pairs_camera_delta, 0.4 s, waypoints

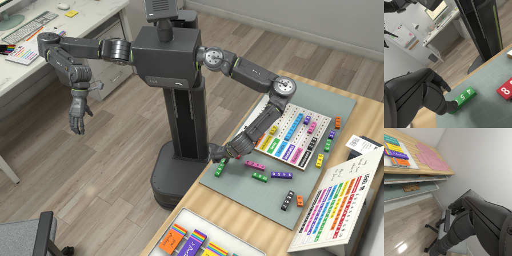R -426 -19 1422, 7 66 75, -21 74 -64, 81, tips 13 -10 103, 18 89 104, 3 90 105, -11 90 102, -24 88 86. L 122 139 1482, 8 66 74, 88 30 -36, 13, tips 13 -21 104, 13 -57 105, 6 -37 62, -8 -33 55, -18 -33 50. Base. Camera 2099, -8 -66 -75

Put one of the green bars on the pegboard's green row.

R: position x=+0 y=+0 z=+0 thumb thumb_x=+0 thumb_y=+0 thumb_z=+0 | L: position x=+1 y=+29 z=+33 rotation rx=+0.0 ry=-0.5 rz=-0.1 grip=+4 thumb thumb_x=+0 thumb_y=+3 thumb_z=+0 index index_x=+0 index_y=-3 index_z=+0 middle middle_x=+0 middle_y=+0 middle_z=+0 ring ring_x=+0 ring_y=+0 ring_z=+0 little little_x=+0 little_y=+0 little_z=-1 | base forward=+0 left=+0 turn_left=+0.0
